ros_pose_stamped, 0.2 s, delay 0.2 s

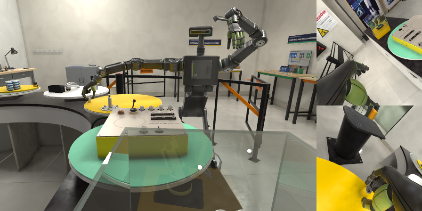R 228 -883 132, -1 0 -100, 36 -93 0, 32, tips 15 23 124, 24 70 126, 6 70 125, -10 40 66, -22 39 59. L 476 95 503, 0 0 -100, -100 0 0, 96, tips 15 12 123, 21 -106 124, 4 -106 125, -13 -107 122, -28 -104 102. Base. Camera 1628 -287 464, -96 -4 -27, -4 100 0
right_pose: {position: {x: 0.2284, y: -0.8831, z: 0.1321}, orientation: {x: 0.983, y: 0.183, z: -0.005, w: 0.001}}
right_gripper: {position: 0.0322}
right_thumb: {thumb_x: 0.0149, thumb_y: 0.0231, thumb_z: 0.1240}
right_index: {index_x: 0.0242, index_y: 0.0704, index_z: 0.1258}
right_middle: {middle_x: 0.0058, middle_y: 0.0704, middle_z: 0.1247}
right_ring: {ring_x: -0.0096, ring_y: 0.0402, ring_z: 0.0656}
right_little: {little_x: -0.0215, little_y: 0.0388, little_z: 0.0594}
left_pose: {position: {x: 0.4764, y: 0.0948, z: 0.5032}, orientation: {x: 0.707, y: -0.707, z: -0.001, w: 0.000}}
left_gripper: {position: 0.0960}
left_thumb: {thumb_x: 0.0151, thumb_y: 0.0120, thumb_z: 0.1231}
left_index: {index_x: 0.0211, index_y: -0.1056, index_z: 0.1242}
left_middle: {middle_x: 0.0040, middle_y: -0.1062, middle_z: 0.1253}
left_ring: {ring_x: -0.0125, ring_y: -0.1069, ring_z: 0.1215}
left_little: {little_x: -0.0281, little_y: -0.1044, little_z: 0.1022}
base: {forward: 0.0000, left: 0.0000, turn_left: 0.000}

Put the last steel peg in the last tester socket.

right_pose: {position: {x: 0.2286, y: -0.8831, z: 0.1318}, orientation: {x: 0.983, y: 0.184, z: -0.005, w: 0.001}}
right_gripper: {position: 0.0184}
right_thumb: {thumb_x: 0.0149, thumb_y: 0.0295, thumb_z: 0.1241}
right_index: {index_x: 0.0238, index_y: 0.0624, index_z: 0.1249}
right_middle: {middle_x: 0.0064, middle_y: 0.0621, middle_z: 0.1254}
right_ring: {ring_x: -0.0096, ring_y: 0.0402, ring_z: 0.0658}
right_little: {little_x: -0.0211, little_y: 0.0391, little_z: 0.0595}
left_pose: {position: {x: 0.4764, y: 0.0947, z: 0.5032}, orientation: {x: 0.707, y: -0.707, z: -0.001, w: 0.000}}
base: {forward: 0.0001, left: 0.0001, turn_left: 0.000}
